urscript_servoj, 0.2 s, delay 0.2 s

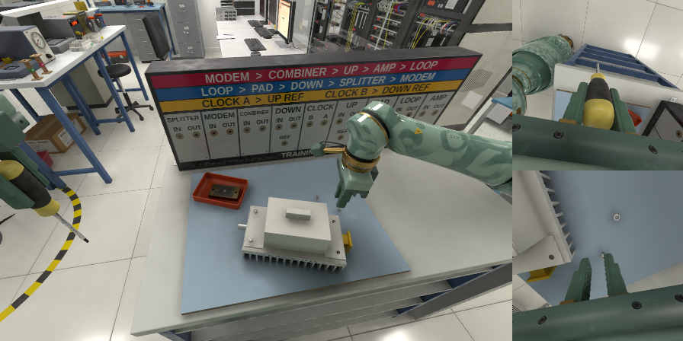R joints 81 55 -76 111 -137 113 123, 460 -263 75, -1 0 -100, 96 -27 -1, 20. L joints 159 57 -135 119 152 -102 173, 394 290 265, 0 0 -100, 100 4 0, 29. Torso joints 303. Base. Head -7 44. Camera 161 -10 492, 71 -9 -70, -12 -99 0
servoj([1.4089, 0.9577, -1.3333, 1.9291, -2.3850, 1.9735, 2.1471]) # right
rq_move(210) # right
servoj([2.7713, 0.9891, -2.3556, 2.0841, 2.6499, -1.7832, 3.0126]) # left
rq_move(188) # left
set_torso([0.303])
set_base([0.000, 0.000, 0.0000])
set_head([-0.1237, 0.7702])

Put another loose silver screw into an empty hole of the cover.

servoj([1.3638, 0.9776, -1.3362, 1.8966, -2.3876, 1.9105, 2.1120]) # right
servoj([2.7713, 0.9880, -2.3555, 2.0837, 2.6506, -1.7835, 3.0129]) # left
rq_move(255) # left
set_base([0.000, 0.000, -0.0004])
